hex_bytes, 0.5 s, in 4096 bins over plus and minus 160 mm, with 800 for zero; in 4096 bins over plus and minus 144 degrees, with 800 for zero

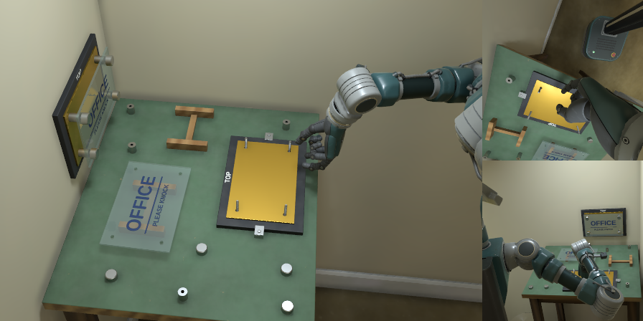R 144 958 951, -79 54 29, 51 84 -19, 5, tips 18 47 122, 21 93 125, 5 40 63, -13 93 122, -20 38 54. Base. Camera 1919, 1 73 68, 100 -1 0

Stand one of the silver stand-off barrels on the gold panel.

7F77E27F87FC7FF802F73800800800800800800800800800800800800800800800800800800
